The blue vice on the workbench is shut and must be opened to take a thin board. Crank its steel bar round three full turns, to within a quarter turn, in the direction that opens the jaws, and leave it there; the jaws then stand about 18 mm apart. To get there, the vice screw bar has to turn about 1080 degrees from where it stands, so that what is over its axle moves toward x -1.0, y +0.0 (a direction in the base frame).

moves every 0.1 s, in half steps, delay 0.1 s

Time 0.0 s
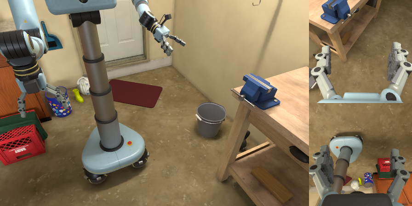C539 R409609377500600500409500458104e378578444 L529606491570547446439498421104e475568599

hold
R500502500
R500506500e500508500 L500506500e500508500
R500514500e500516500 L500514500e500516500
R500520502e500524500 L500522500e500522500
R500528500e500528500 L500526500e500528500
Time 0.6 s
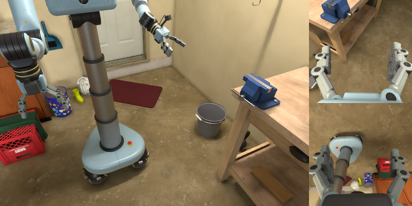C539 R409611377500600500409500458104e378580444 L529608491570547446439499421104e475570599

R500534500e500536500 L500534500e500536500
R500542500e500542500 L500542500e500540500
R500546500e500544502 L500548500e496544501
R500554502e499546504 L500552500e494544499
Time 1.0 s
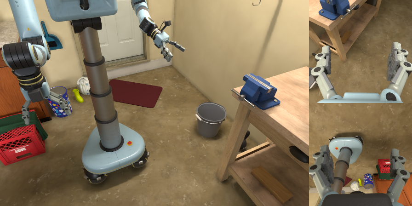C539 R409618377500600500409500458104e378587444 L529615491570547446439498421104e474577599

R498550502e498544502 L498550502e494544499
R498544500e500544500 L498544502e498542500
R500538500e500542498 L500540500e502542502
R500540500e500542500 L500540500e504542499
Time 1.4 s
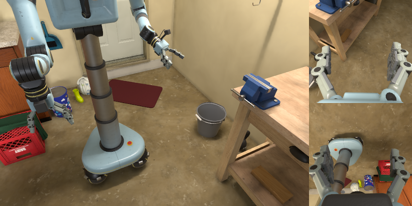C539 R409629377500600501409500458104e378596445 L529625491570547446439499421104e473586599

R500542500e500542500 L500542500e502542500
R500544500e500544500 L500542500e500542500
R500542500e500544500 L500540500e502542500
R500542500e500544500 L500542500e500542500
